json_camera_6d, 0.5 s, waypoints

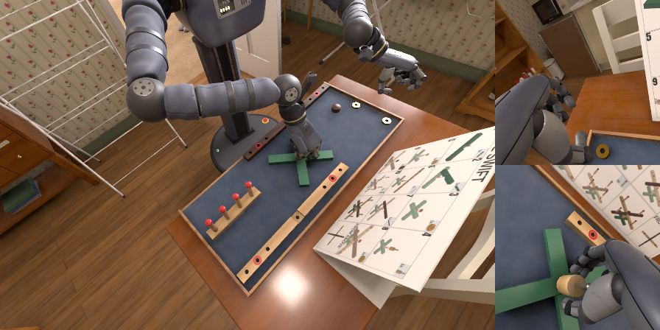R 169 -53 695, -6 36 93, 75 63 -20, 37, tips 15 21 124, 24 73 125, 6 73 125, -10 40 64, -21 38 58. L 458 -217 665, 36 70 61, -88 2 48, 22, tips 16 -21 107, 17 -72 108, 6 -43 74, -10 -40 66, -21 -39 59. Base. Camera 659, -14 -51 -85
{"right": {"position": [0.169, -0.053, 0.695], "rotation": [0.662, -0.684, 0.307, 0.747, 0.634, -0.200], "gripper": 0.037, "thumb": [0.015, 0.021, 0.124], "index": [0.024, 0.073, 0.125], "middle": [0.006, 0.073, 0.125], "ring": [-0.010, 0.040, 0.064], "little": [-0.021, 0.038, 0.058]}, "left": {"position": [0.458, -0.217, 0.665], "rotation": [-0.326, 0.710, -0.624, -0.876, 0.021, 0.482], "gripper": 0.022, "thumb": [0.016, -0.021, 0.107], "index": [0.017, -0.072, 0.108], "middle": [0.006, -0.043, 0.074], "ring": [-0.010, -0.040, 0.066], "little": [-0.021, -0.039, 0.059]}, "base": [0.000, 0.000, 0.000]}

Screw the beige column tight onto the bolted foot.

{"right": {"position": [0.168, -0.053, 0.695], "rotation": [-0.275, -0.801, 0.531, 0.955, -0.164, 0.247], "gripper": 0.037, "thumb": [0.015, 0.021, 0.124], "index": [0.024, 0.072, 0.125], "middle": [0.006, 0.072, 0.125], "ring": [-0.010, 0.040, 0.066], "little": [-0.021, 0.039, 0.059]}, "left": {"position": [0.458, -0.217, 0.666], "rotation": [-0.326, 0.710, -0.624, -0.876, 0.021, 0.482], "gripper": 0.022, "thumb": [0.016, -0.021, 0.107], "index": [0.017, -0.073, 0.108], "middle": [0.006, -0.043, 0.073], "ring": [-0.010, -0.040, 0.066], "little": [-0.021, -0.039, 0.058]}, "base": [0.000, 0.000, 0.000]}
